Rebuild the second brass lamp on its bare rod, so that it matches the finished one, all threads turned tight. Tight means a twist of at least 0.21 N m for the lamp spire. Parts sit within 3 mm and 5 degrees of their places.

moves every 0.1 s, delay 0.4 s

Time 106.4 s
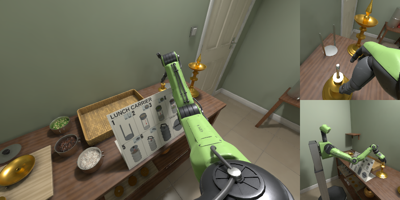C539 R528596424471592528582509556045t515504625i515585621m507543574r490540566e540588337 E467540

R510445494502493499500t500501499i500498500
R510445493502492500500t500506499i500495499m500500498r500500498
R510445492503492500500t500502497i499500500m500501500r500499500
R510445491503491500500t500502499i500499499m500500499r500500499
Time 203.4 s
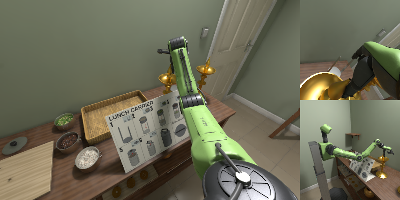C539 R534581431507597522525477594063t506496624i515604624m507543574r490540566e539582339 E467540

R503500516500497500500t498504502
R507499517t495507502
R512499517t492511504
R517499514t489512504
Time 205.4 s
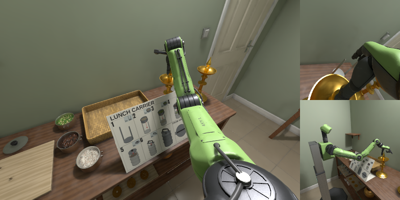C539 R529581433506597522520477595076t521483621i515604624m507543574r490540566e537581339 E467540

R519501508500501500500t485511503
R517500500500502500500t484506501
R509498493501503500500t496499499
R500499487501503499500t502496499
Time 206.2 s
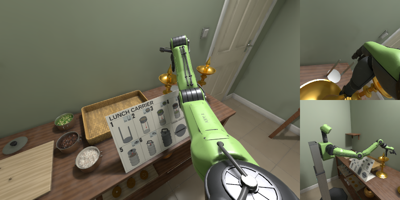C539 R537581437506597522523477594066t512493624i515604624m507543574r490540566e539577341 E467540

R482500490t510489498
R486501491t513493499
R495502490499502500500t510498500
R501501493t500502501
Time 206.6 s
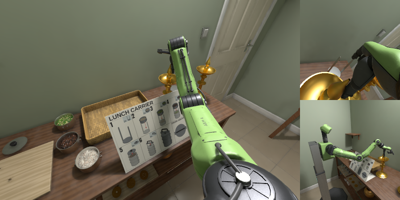C539 R534581431507597522525477594064t507495624i515604624m507543574r490540566e539582339 E467540

R502499496t497504501
Rt496504501
R500499500
R500500502500500500500
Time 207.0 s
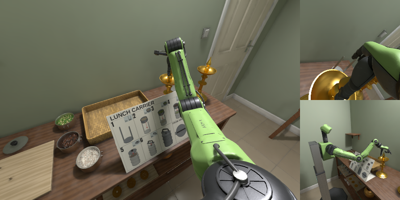C539 R531581427507597522525477594073t519486622i515604624m507543574r490540566e540585338 E467540

R500500506500499500500
R499500511500498500500
R496500512500497500500
R493500511500496500500
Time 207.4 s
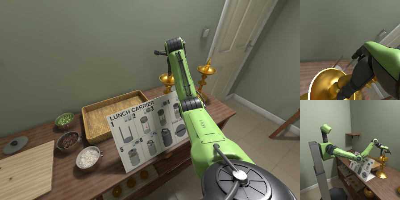C539 R531581427507597522525477594069t516490623i515604624m507543574r490540566e540585338 E467540

R496500514501497500500
R501501518501497500500t501506502
R507501520t500510503
R512501519t497515505
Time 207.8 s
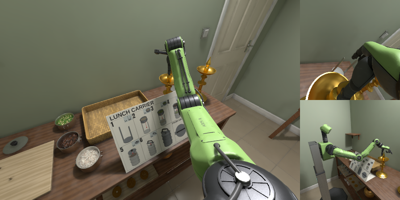C539 R529581431506597521521478595074t514485622i515604624m507543574r490540566e537582340 E467540

R517501515t492516505
R520502509500501499500t490514504
R517501501500502499500t488507501
R509499492501503500500t497497499
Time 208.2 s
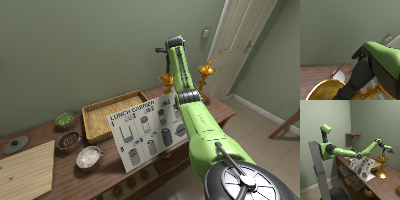C539 R531580438505597522519477596075t525483621i515604624m507543574r490540566e536576341 E467540

R500499486501504500500t500493498
R496500483500503500500
R494500483500502500500
R489501483t503492498
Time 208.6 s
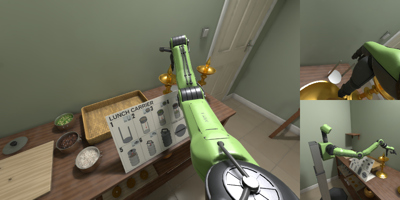C539 R537581438506597522522477595062t513497625i515604624m507543574r490540566e538576341 E467540

R484501486499499500500t506489498
R481500491499498500500t509487497
R483501500500497500500t513490498
R489502508500497500500t511497499
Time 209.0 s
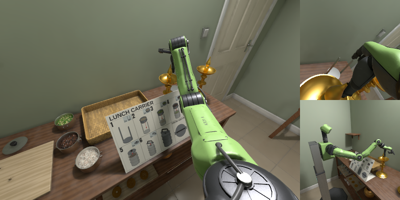C539 R535581432507597523525476594061t508498625i515604624m507543574r490540566e539582339 E467540

R497501514500497501500t502502501
R502500517500497501500t497505502
R507499517500498500500t498507503
R510499517t497512504
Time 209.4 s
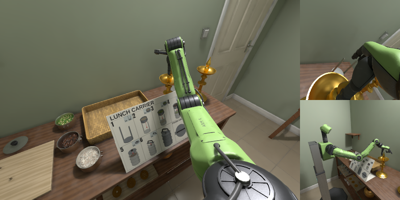C539 R530581431506597522521477595074t519484622i515604624m507543574r490540566e538582339 E467540

R508500518501497500500t491513504
R504501516500496499500t490513504
R514500510500499500500t489506501
R526498502501505500500t497499500
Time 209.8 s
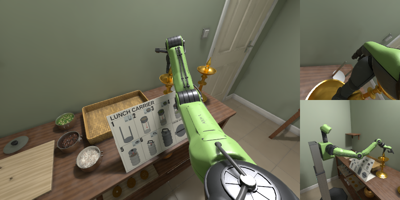C539 R531581438505597522519478596076t526482621i515604624m507543574r490540566e536576341 E467540

R526498489501508500500t499496499
R517500477501510500500t502495499
R500501469500508500500
R484501467
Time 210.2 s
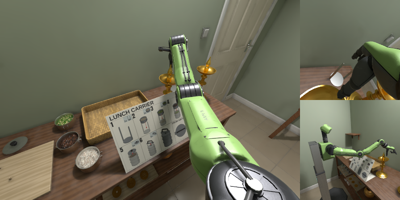C539 R535581442505598521518478596064t514495625i515604624m507543574r490540566e535571342 E467540

R473500474500499500500
R471500484500496500500
R481501493499496500500
hold
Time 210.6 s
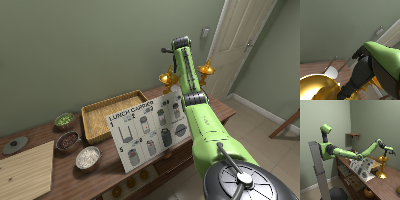C539 R538581431507597522529477593069t515490624i515604624m507543574r490540566e542582339 E467540

hold
R500499500
hold
hold
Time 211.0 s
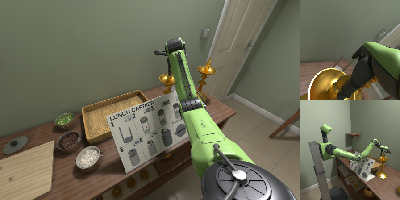C539 R531581426507597522525477594069t515489624i515604624m507543574r490540566e540586338 E467540

Ri501500500m500500501
Ri502500500m499501511r500499505
Rt500499500i504501500m498511532r499500524
Ri505502500m498539547r498526550
Rt500499500m498559539r498554551
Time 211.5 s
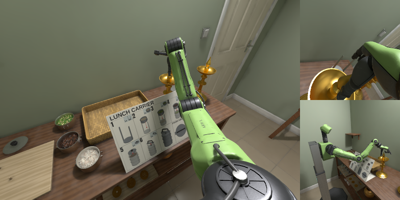C539 R531581427507597522525477594069t515489624i515604624m507543574r490540566e540585338 E467540

Rt500499500m499552519r498565530
Ri501500500m500525503
Rm500510499r500519498
Rr500507499
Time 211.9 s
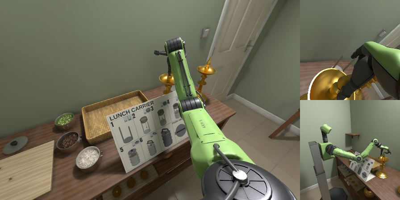C539 R531581427507597522525477594081t515489623i519606624m504564616r489548605e540585338 E467540

hold
R500501499499500499500t500512502i500492501m500491500r500493500
R499504498497498498500t500516502i500488501m500488500r500488500
R499506497495497497500t500515501m500488500
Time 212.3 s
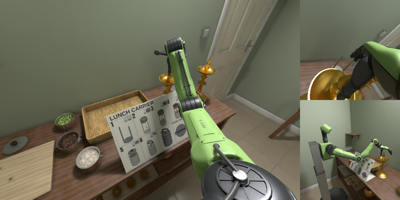C539 R531581427507597522525477594096t515488623i521605624m504603626r487604622e540585338 E467540

R499507497494497497500t500510500m500488500r500490499
R499507497495497497500t500495500i500494499m500488500r500489500
R498507497495496496500i500491500m500488500r500488500
R498507497494495496500i500490500m500490500r500488500
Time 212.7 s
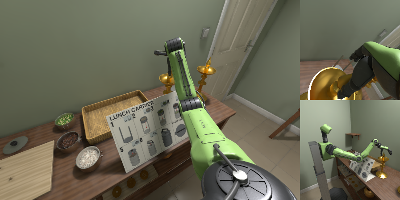C539 R530582426508598519523479595080t515500625i521594627m504596625r487597622e539585338 E467540

R498507497494495496500i500490500m500495500r500495500
R498507496495496496500t500502500i500501500m500499500r500496500
R499506496496496496500t500513501i500497499m500497499r500497500
R499506497495495496500t500504500i500497500m500498500
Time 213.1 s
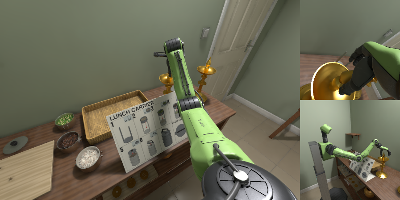C539 R530585424513598512517486598071t515498625i521585626m504582626r487585622e538584338 E467540

R499506497495495496500t500508499
R498506497496495496500t500505499
R498506497496495496500t500507499
R499506497496495496500t500506500
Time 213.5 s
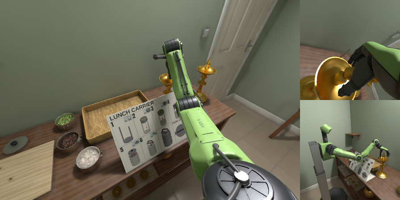C539 R530588423518598505509493599061t515503626i521580625m504578625r488578622e536584339 E467540

R499506497496495496500t500511499i500493499m500497499
R499506497496495496500t500503500i500500499m500500499
R498505497496495496500t500505500i500499500m500499500
R498504498497496497500t500501500i500504500m500502500
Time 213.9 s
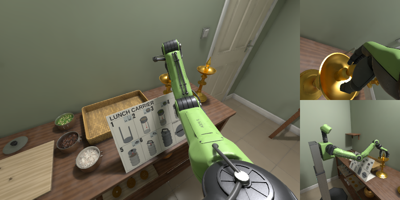C539 R530591421524597501501499600052t515510625i521577626m504577626r488577622e536584339 E467540

Rt500501500
Rm500501500
hold
hold
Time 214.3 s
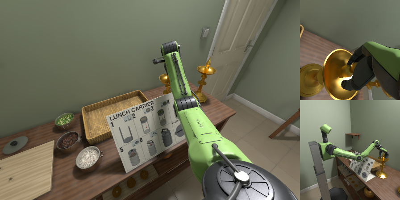C539 R529593420529596497494505600044t515516624i521575625m504576625r488577622e535585338 E467540

Rt500508500i500493500m500493500r500492500
Rt500512500i500488500m500488500r500488500
Rt500512500m500488500r500488500
Rt500504500i500499500m500496500r500496500
Rt500502499i500497499m500502500
Rt501514495i500491497m500500498
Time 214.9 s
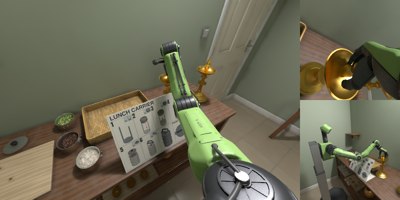C539 R529594420530595497493506600038t515520624i521574625m504574625r488574622e535585339 E467540

Rt502524490i500484495m500495497
Rt502524491i500482495
Rt502525491i499480495m501492498r500497500
hold
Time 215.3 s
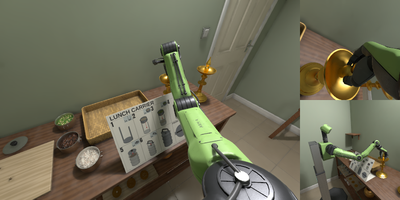C539 R529593420530595497493505600027t515528624i521571626m504569625r487567622e535585338 E467540

R500499500500501501500t502525490i499479494m501492498r500496500
R500499500500504503500
R501499500500508505500
R501499500500511507500
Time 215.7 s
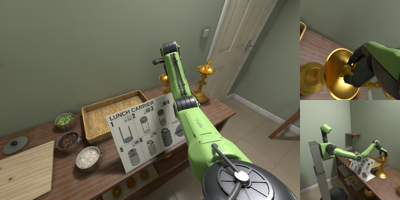C539 R529594420530595497493505600023t516530623i521571625m504567624r487565622e535585338 E467540

R501499499500512508500
R502499499501513507500t504526490
R502499499501513507500
R502499499501513508500
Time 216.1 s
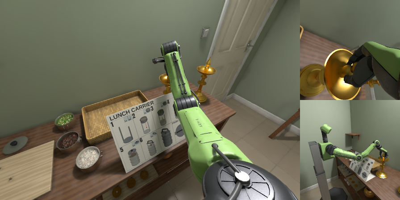C539 R529594420522597494504505600023t514530623i522570625m504567625r488563622e535584339 E467540

R502499499502513508500t506526490
R502499499502513507500
R501499498502513507500
R501500498503514507500
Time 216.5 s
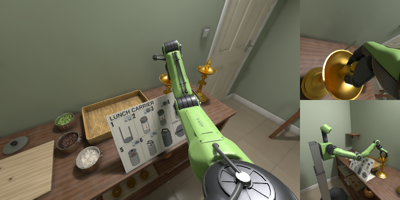C539 R529594420512599493519505598023t514530623i522569625m504567624r488563622e535583339 E467540

R501500498503514507500
R501499498503514507500t508526490
R501500498504513507500
R501500498505513507500
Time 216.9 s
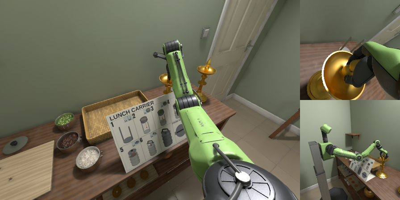C539 R529594420498600496540505592023t513530623i522569625m504567624r488563622e536584338 E467540

R501500498506513507500
R500500498506513507500
R500500498506513507500t509526490
R501500498506513507500
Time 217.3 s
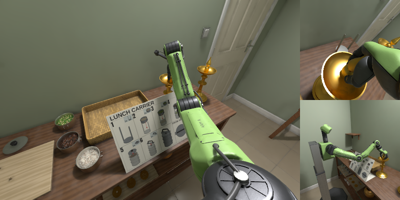C539 R530594419488599502557505582022t513530623i522569625m504566624r488563622e538585338 E467540

R501500498506511506500
R501500498505509504500
R501500499503506503500t511526490
hold
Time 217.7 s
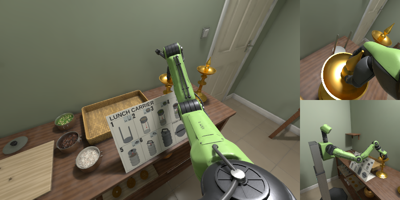C539 R529594419480597514571504570022t513531623i522569625m504566624r488563622e540588337 E467540

hold
Rt510522492i498484495m500496499
Rt504508498i499494499m500498500
Rt500499500i500501500m500501500r500501500
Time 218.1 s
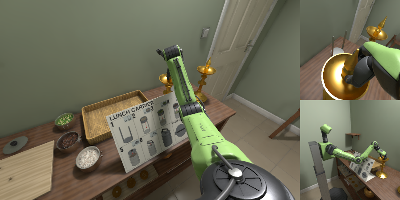C539 R529594419477595520576505565022t513530623i522569625m504566624r488563622e541590336 E467540

Rt500498500i500502500m500502500r500502500
Rt500497500i500503500m500503500r500504500
Rt501497500i500504500m500504500r500505500
Rt502490501i499507500m500508501r500510500
Ri499504500m500506501r500510500
Ri499501500
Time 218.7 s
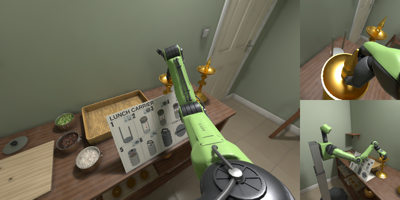C539 R530594419477595521576505564027t512528623i523572626m504568624r487564622e541590336 E467540

Rm500502500
Rt501499500
hold
hold
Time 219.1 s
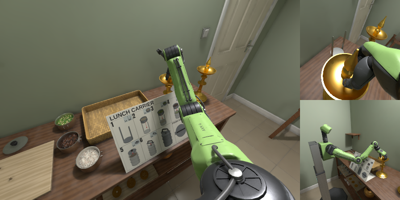C539 R530594419477595521577505564042t514519624i522577626m504575625r487575622e541590336 E467540

hold
R499500500499498499500
R499499501497494497500
R499499501495491495500
R499499501494488494500
R499499501493486493500
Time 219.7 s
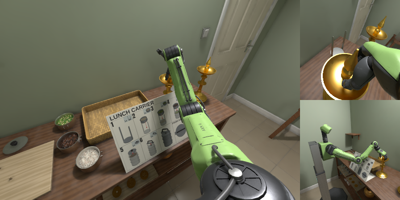C539 R530594419477595520576505565043t515518624i522576626m504576625r487576622e541590336 E467540

R499500502494485493500
R499500502495485493500
R498499501495485492500
R498499500495485492500
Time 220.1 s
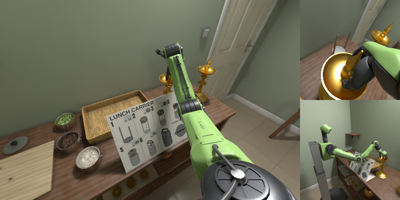C539 R530594419484598508564505576043t515518624i522576626m504576625r487576622e539587337 E467540

R498500500496485492500
R498501501497485492500
R499501500497485492500
R499500500497485491500
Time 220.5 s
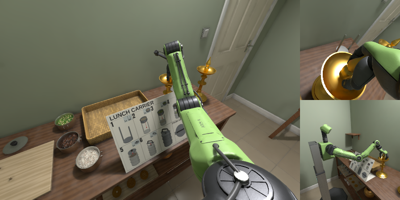C539 R529593420494600498546505589043t515518624i522576626m504576625r487576622e537584339 E467540

R499499500498484491500
R498500500498485491500
R497500500499485491500
R498500500499486491500
